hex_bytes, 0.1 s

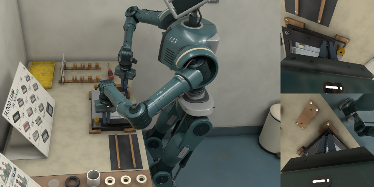R -22 1058 1506, -1 100 0, 92 1 -39, 7. L -99 1059 1203, 0 100 -1, -97 0 -23, 8. Base. Camera 1124, 4 59 81, 100 -7 0

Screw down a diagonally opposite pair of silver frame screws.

800800800802808A8EFF58008008007FD7FFA72FFF800800800
